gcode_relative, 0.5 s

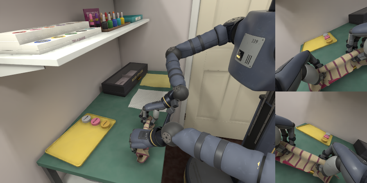R 539 81 521, 28 23 -93, 95 -23 23, 6, tips 17 34 124, 22 53 126, 4 57 123, -13 56 121, -28 51 110. L 566 194 518, 9 -32 -94, -96 23 -17, 2, tips 15 -35 124, 20 -51 126, 4 -52 124, -13 -47 122, -28 -49 110. Base. Camera 524 623 1021, 8 -86 -50, -100 -6 -6

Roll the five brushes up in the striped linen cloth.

T1 G91 G1 X2.6 Y-0.8 Z8.5 A-1.2 B-4.0 C0.2 S0.0
T2 G91 G1 X3.0 Y-1.0 Z8.4 A-0.7 B-3.9 C0.3 S0.2
